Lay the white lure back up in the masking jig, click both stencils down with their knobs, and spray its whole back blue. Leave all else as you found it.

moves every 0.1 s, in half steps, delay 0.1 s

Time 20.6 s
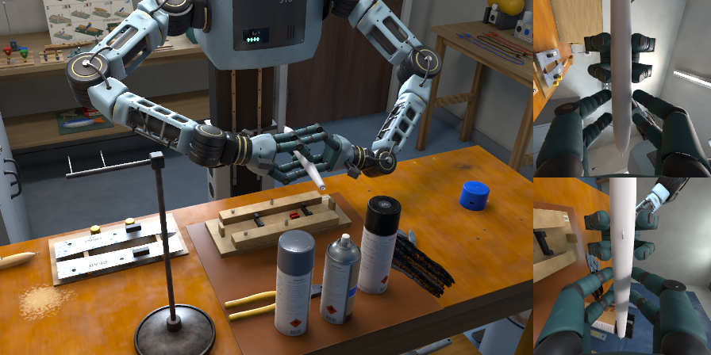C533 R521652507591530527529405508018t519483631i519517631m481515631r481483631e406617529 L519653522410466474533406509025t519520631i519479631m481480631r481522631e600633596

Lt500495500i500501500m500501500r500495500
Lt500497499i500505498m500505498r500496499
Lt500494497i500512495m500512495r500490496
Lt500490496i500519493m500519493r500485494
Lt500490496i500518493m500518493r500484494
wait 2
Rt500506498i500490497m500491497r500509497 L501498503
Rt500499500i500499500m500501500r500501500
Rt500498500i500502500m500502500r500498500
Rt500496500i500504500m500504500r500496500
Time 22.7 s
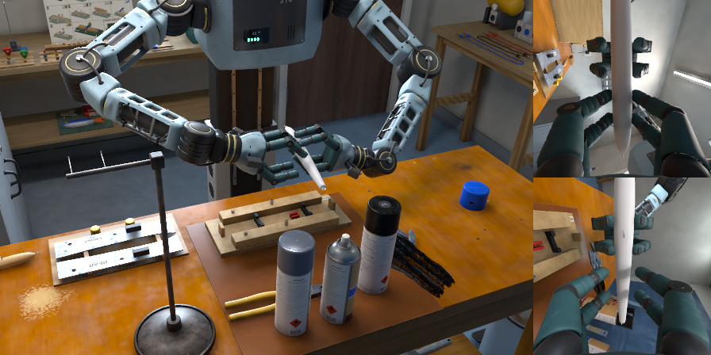C533 R514650505591532526531405508034t519475632i519525632m481525631r481475631e402615531 L519653522410466474532406509020t519518631i519482631m481482631r481519631e600633596

R406510479512524523500 L501508498488514477500
R407518477513528529500 L500510496483516469500
R408522478514530532500 L500514496480520463500
R408524478515532533500 L500516496480520460500
R408526478515532533500 L502516497480520460500
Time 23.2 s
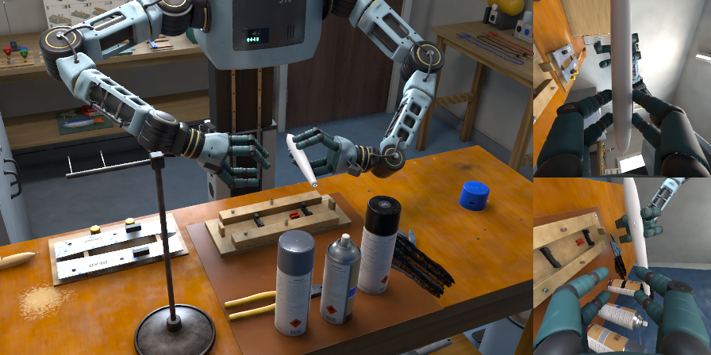C533 R494653499588547512548412492034t519475632i519525632m481525631r481475631e390607539 L518655522402483487515403516020t519518631i519482631m481482631r481519631e600628591

R409524481515532533500 L502514497480520460500
R410524479515532533500 L502514497481522458500
R412524480515532533500 L500514496481522458500
R416526480515534533500 L500514496480522460500e489450461
R425528481514534534500 L500514496480520460500
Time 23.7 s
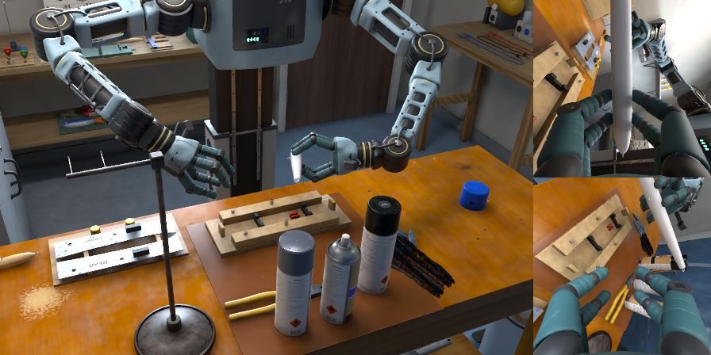C533 R474659494576565499562428469034t519475632i519525632m481525631r481475631e384599547 L518660521401511503490405530020t519518631i519482631m481482631r481519631e599620583

R433528483514534534500 L499514497480520460500
R439528485514532534500 L499514497480520460500
R443528487514532534500 L499514497480522460500
R445530486514534534500 L499514497480520460500
R445530486514534534500 L499514497480520460500
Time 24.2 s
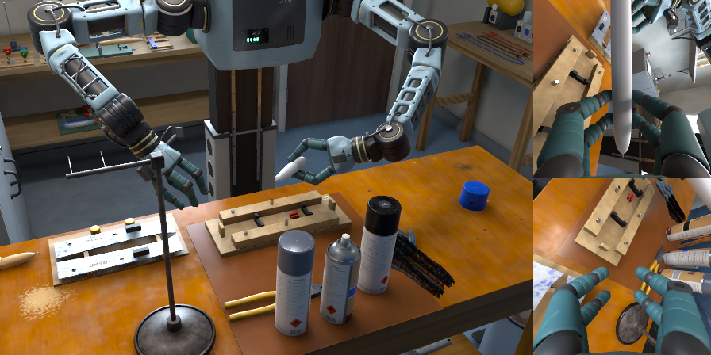C533 R460666490556582491567448446034t519475632i519525632m481525631r481475631e382597550 L518664520410540514470417547020t519518631i519482631m481482631r481519631e597610577

R445530486515534533500 L499514497481520461500
R445530486515534533500 L498516499481522461500
R445530486514534534500 L497518498480522460500
R444530485514534534500 L497518498480522460500
R445530486514532534500 L498520499480520460500e464450471
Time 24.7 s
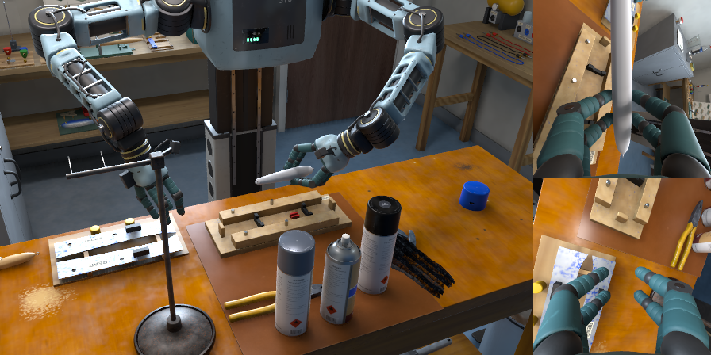C533 R447674486533594490560471425034t519475632i519525632m481525631r481475631e383598549 L518668519428567519457436563020t519518631i519482631m481482631r481519631e592601571

R447534487514532534500 L498522499480520460500
R453540488514534534500 L497524501480520460500
R466546491514532532500 L497524501480522460500
R479550497513528529500 L499524502480522460500
R491544499510520522500 L497524501480522460500
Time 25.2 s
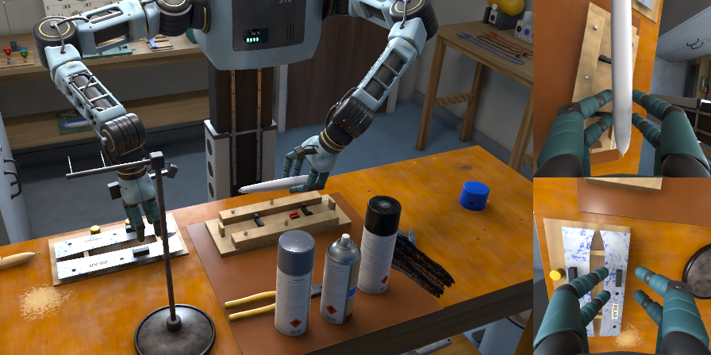C533 R436682483508600497545493411034t519475632i519525632m481525631r481475631e386602543 L518674518453587517453460578020t519518631i519482631m481482631r481519631e583591565

R496530502505512515500e522514476 L497524501480520460500
R499514502502506508500 L497524501480520460500
R501504503 L498526503480520460500e436476483
L498530503480520463500e446496484
L499536502483518466500e453512486
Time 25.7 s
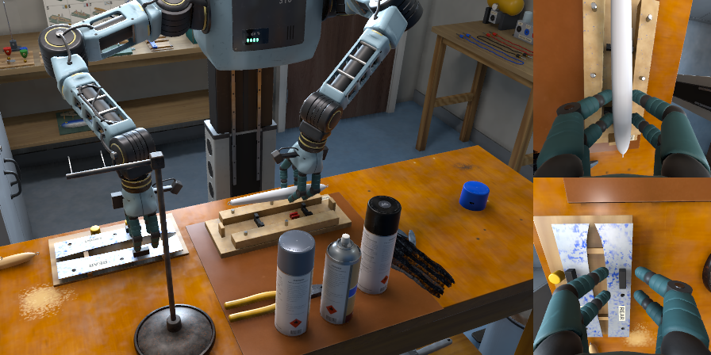C533 R435688483499600500538501408034t519475632i519525632m481525631r481475631e390605539 L518680517483598508457485589020t519518631i519482631m481482631r481519631e571584561

L499538502488514474500e463526487
L499534502490510482500e475524492
L499522502e487520495
L500512504496502495500e492510498
Le497508498
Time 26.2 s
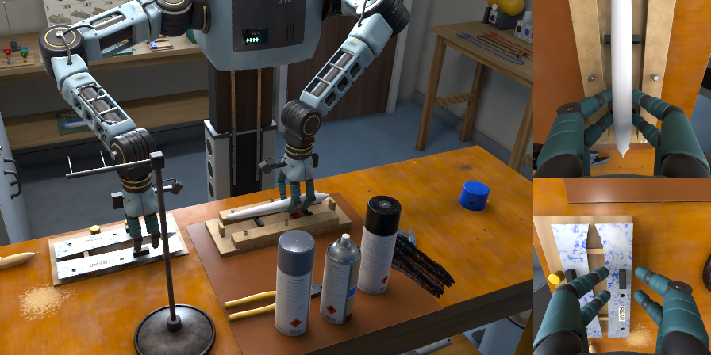C533 R435688483499600500538500408034t519475632i519525632m481525631r481475631e390605539 L518687517498600501464499593020t519518631i519482631m481482631r481519631e564587559

hold
hold
hold
Rt500506500i500494500m500494500r500505500
L500502504
Rt500502499i500497499m500498499r500501499 L500506504e503514499
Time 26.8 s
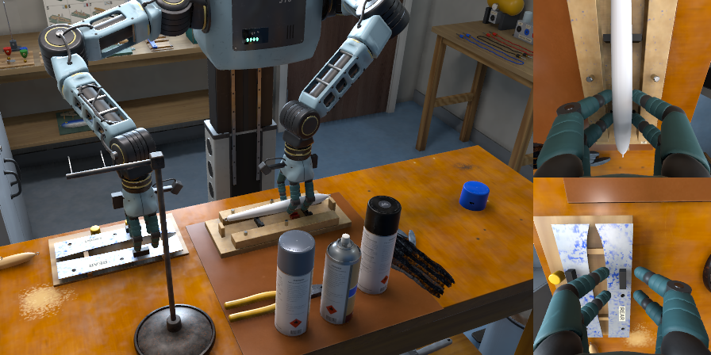C533 R435688483499600500538501408029t519478632i519523632m481523631r481477631e390605539 L517688517499600500464499593020t519518631i519482631m481482631r481519631e564587559

Rt500505498i500491497m500493498r500507498 L500510504e505524499
Rt500501500i500499500m500499500r500502500 L500510504e507524500
L500512504e503522499
Ri500502501 L501512503e503522499
L501512503e507526500
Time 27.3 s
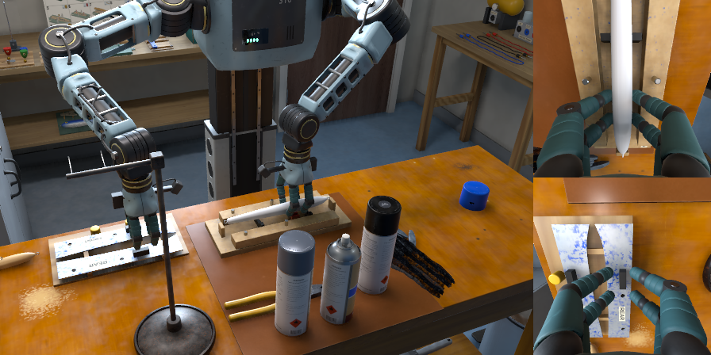C533 R435688483499600500538500408021t519481631i519518631m481519631r481481631e390606539 L517690517499600500464499593020t519518631i519482631m481482631r481519631e565591559

Ri500501500 L501512503e507524500
L502514504e503520499
L502512504e497514498
Le497510501
L501498503
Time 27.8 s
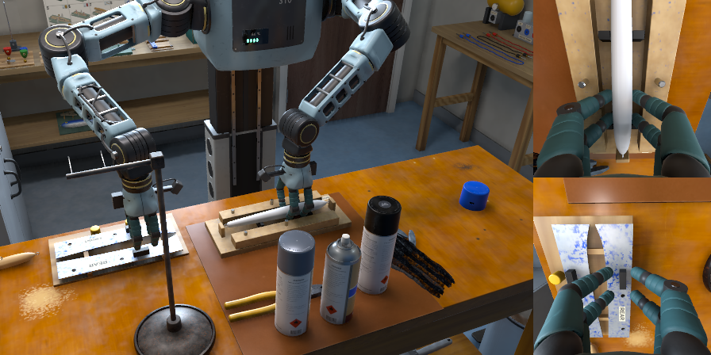C533 R435688483499600500538500408022t519481631i519519631m481519631r481481631e390606539 L517693517499600500464499593020t519518631i519482631m481482631r481519631e566595559

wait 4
Lm500516494r500484494
Lt500493498i500513496m500512496r500487496
Lt500498500i500504499m500504499r500496499
Lt500501500i500499500m500499500r500501500
Lt500503500i500497500m500497500r500503500
hold
hold
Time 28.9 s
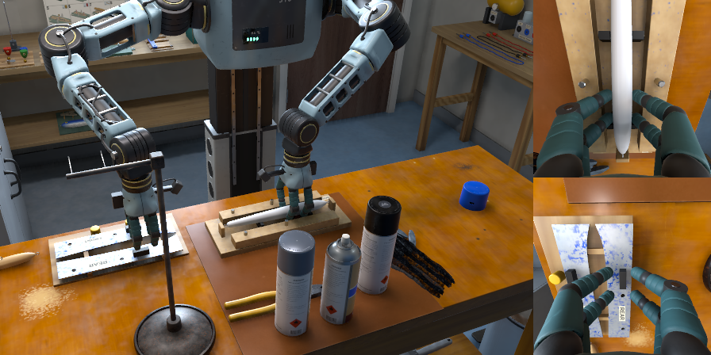C533 R435688483499600500538500408022t519481631i519519631m481519631r481481631e390605539 L517693517499600500464499593024t519520631i519480631m481480631r481521631e566595559

hold
L502490504
L502478504
L502460504
L504444505m500499500
L519440511
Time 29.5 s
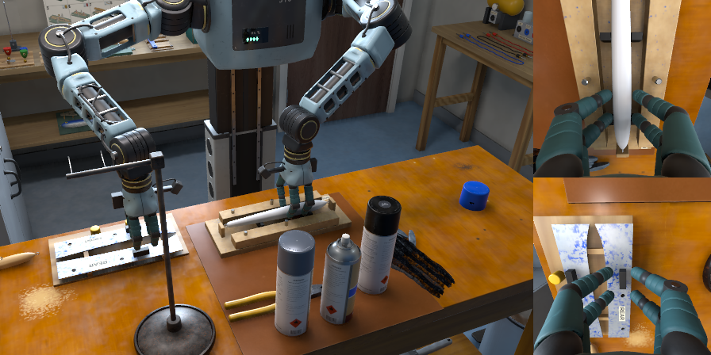C533 R435688483499600500538500408022t519481631i519519631m481519631r481481631e390605539 L517690517499600500464500593026t519521631i519479631m481479631r481522631e567593559

L539442524t500501500i500499500
R502502504 L568456538
R502508504 L591468550e575452538
R502518504 L608476557501498498500e583456548
R502528504 L615480562e587462557
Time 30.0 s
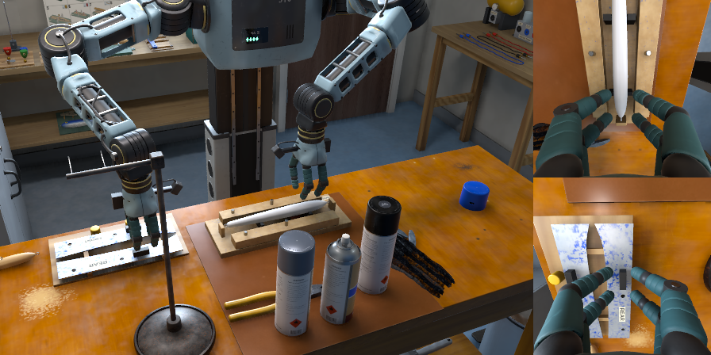C533 R435688483499600500538501408022t519481631i519519631m481519631r481481631e391605539 L527679522499600500464500593028t519522631i519478631m481478631r481522631e578583564

R501532503 L617480565e595480566
R502532501498500499500 L617482565e609502584
R502522501 L618482564e608520592
R502512504 L618484564e603532604
R501504503 L616484563501498498500e592536611
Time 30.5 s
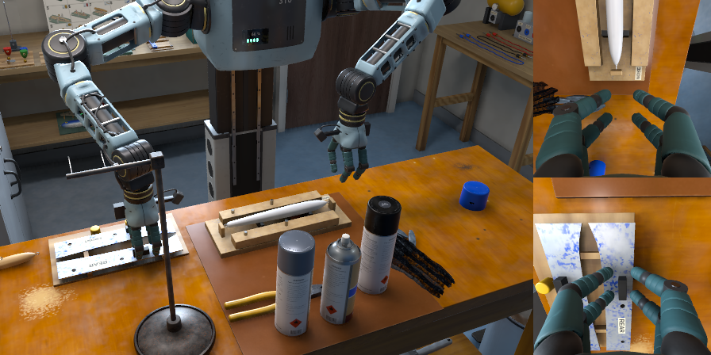C533 R436695483500600500538500408022t519481631i519519631m481519631r481481631e392608538 L551675534499600499463500593028t519522631i519478631m481478631r481522631e599579579

L608486560e578536612
L588488548e553524590
L565492536e532512563
L537496520
L517500510
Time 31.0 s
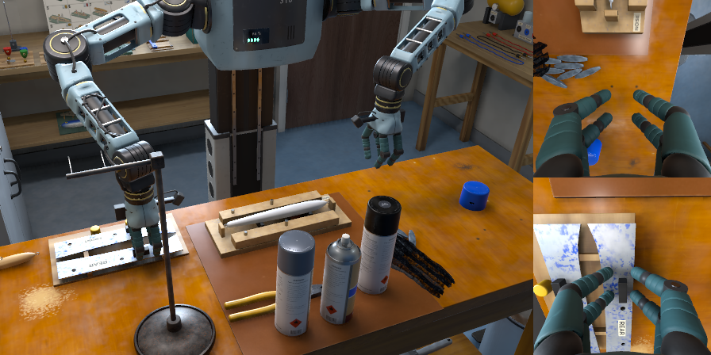C533 R436695483500600500538500408022t519481631i519519631m481519631r481481631e392608538 L572672545499600499462501593028t519522631i519478631m481478631r481522631e615584600

hold
hold
hold
hold
Lt500491502i500503502m500502502r500499503
Lt500474501i500504506m500504506r500495506
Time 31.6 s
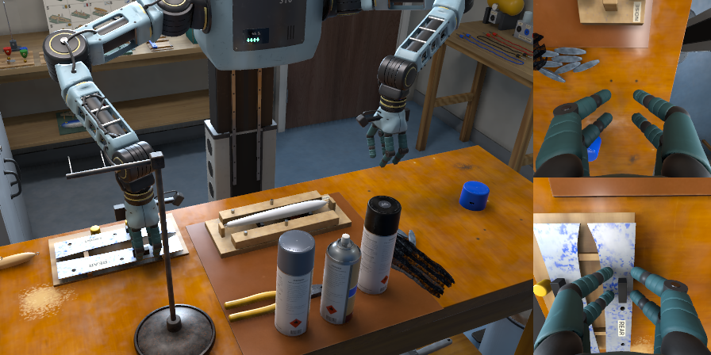C533 R436695483500600500538500408022t519481631i519519631m481519631r481481631e392608537 L574672546500600500462500593028t519522631i519478631m481478631r481522631e615585602

Lt500456494i500507508m500507508r500491508
Lt500452486i500509506m500509506r500489506
R501498503 Li500508503m500508503
Lt500479488i500510500
Lt500486490i500512500m500506500
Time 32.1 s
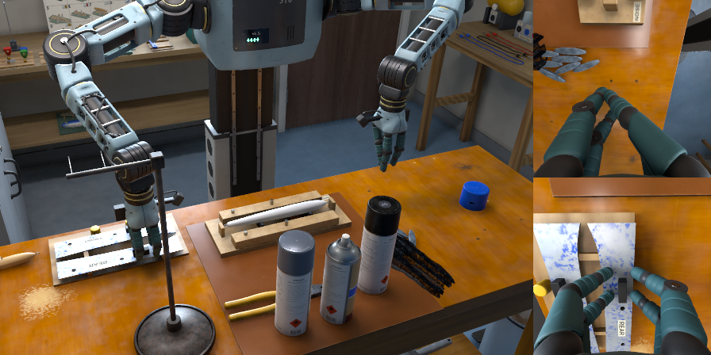C533 R436695483500600500538500408022t519481631i519519631m481519631r481481631e392608537 L574672546500600500462500593000t519481629i519471641m481487639r481512639e615585602

Lt498493494i500515499m500503499r500498498
Lt492502498i500520490m500502491r500497490
Lt487512501i500517476m500499477r500501477
Lt487516501i500513467m500496470r500501470
Li500508471m500495474r500505474
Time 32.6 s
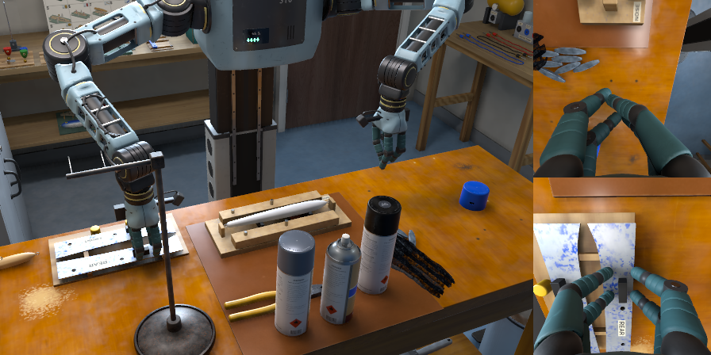C533 R436695483500600500538500408022t519481631i519519631m481519631r481481631e392608537 L574672546500600500462500593000t509488630i519480632m481492628r481508627e615585602

Li500505482m500496484
Lt497503500i500498495m500499492
Li500499497m500499497r500502497
Rm500492500r500508500 Lt498500500i500499497m500499498
Rm500486495r500514495 Li500501497m500499499
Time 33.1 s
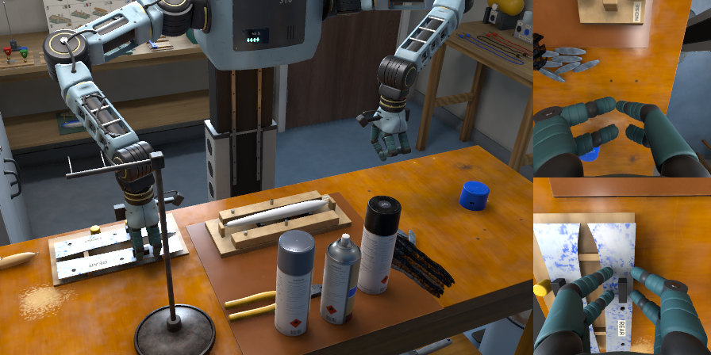C533 R436695483500600500538500408022t519481631i519519631m481519631r481481631e392608537 L574672546500600500462500593000t502499631i519486609m481488606r481512606e615585602

Rm500486495r500514495 Lt499499500i500501498
Rm500486495r500513495 Lt499500500
Rm500487494r500513494 Lt499500501i500501499
Lt499501501
hold
hold
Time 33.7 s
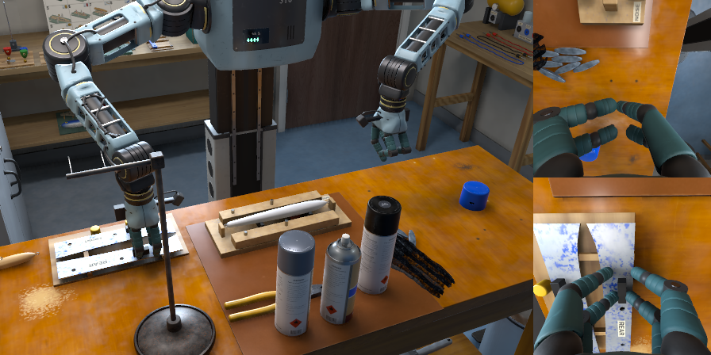C533 R436695483500600500538500408022t519481631i519519631m481511630r481488630e392608538 L574672546500600500462500593000t501499632i519487606m481487605r481513606e615585602

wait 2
R501486503
R501472503
R502450504
R507432504
R526430511
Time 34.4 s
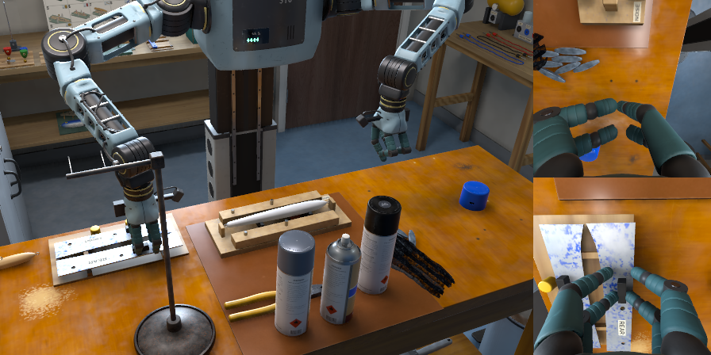C533 R436692483500600500538500408022t519481631i519519631m481511630r481488630e391607538 L574672546500600500462500593000t501500632i519487606m481487605r481513606e615585602

R553440517502500501500
R584462527
R609480532503500502500
R623492536
R628496539
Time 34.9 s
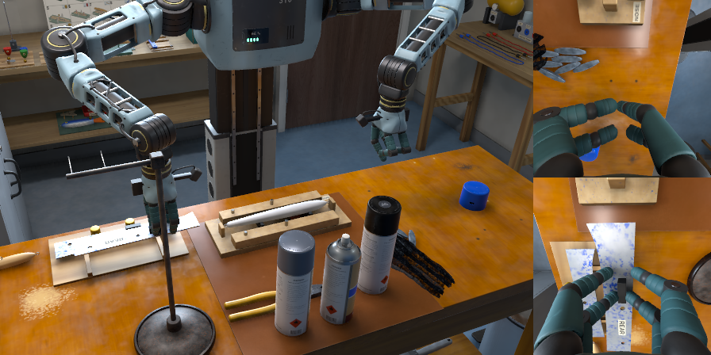C533 R448681487499600501538501407022t519481631i519519631m481511630r481488630e393606536 L574672546500600500462500593000t501500632i519487606m481487605r481513606e615585602

R630496540502500501500e573528448
R631496541502500501500e583526447 L500498504
R630496540501500503500
R630496540501500503500
R630496540502500501500
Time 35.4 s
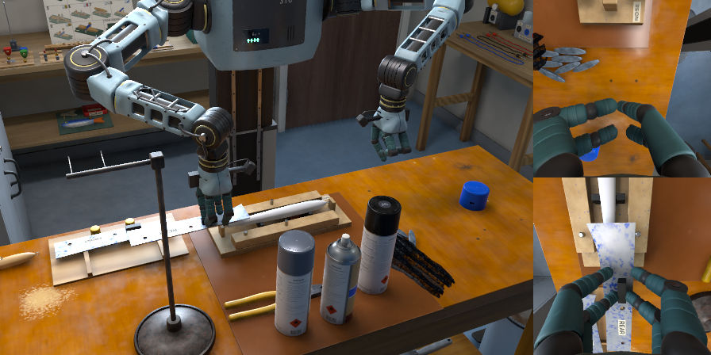C533 R475681494498600502538503407022t519481631i519519631m481511630r481488630e408612525 L574672546500600500462500593000t501500632i519487606m481487605r481513606e616585602

R629498542503500502500
R629498542
R629496542502500501500e619514480
R627496541e621512488
R624498539502500501500e619506496
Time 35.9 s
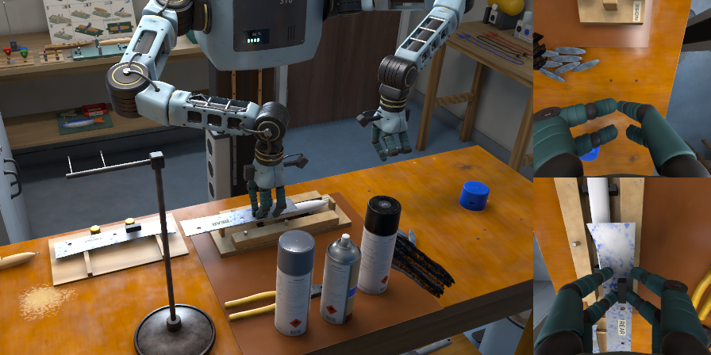C533 R503681502496600504538505407022t519481631i519519631m481511630r481488630e431618518 L574672546500600500462500593000t501500632i519487606m481487605r481513606e616585602

R606506533
R584514527
R550520518
R524520510
R505514503
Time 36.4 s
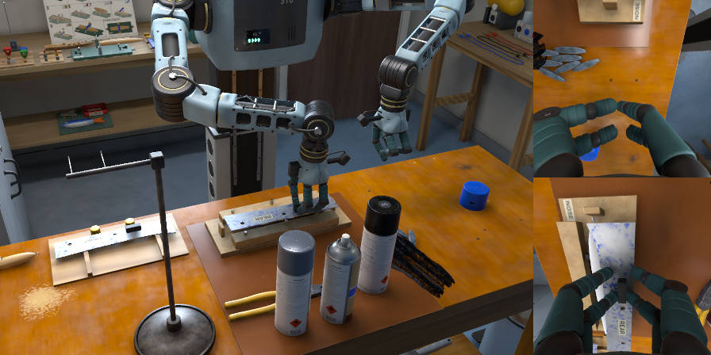C533 R525683508495600505537507408022t519481631i519519631m481511630r481488630e452620519 L574672546500600500462500593000t501500632i519487606m481487605r481513606e616585602

R499506502
hold
hold
hold
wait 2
R495498501
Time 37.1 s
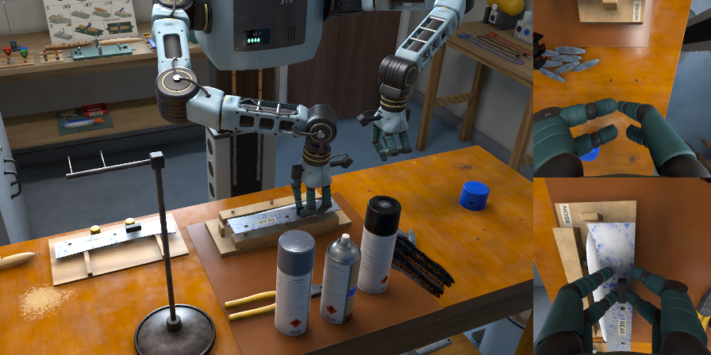C533 R526685509495600505538506408022t519481631i519519631m481511630r481488630e453621519 L574672546500600500462500593000t501500632i519487606m481487605r481513606e616585602

hold
hold
R497498501
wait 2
R499500502
R499502502
R499506502
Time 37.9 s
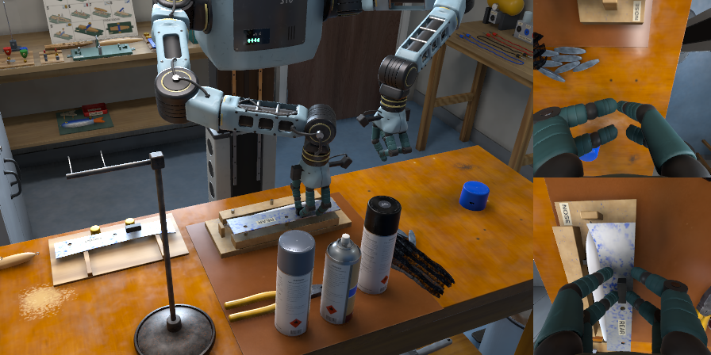C533 R525685508495600505538506408022t519481631i519519631m481511630r481488630e453621519 L574672546500600500462500593000t501500632i519487606m481487605r481513606e616585602

R499508502498500499500
R497510501
R497510501
R497510501
hold
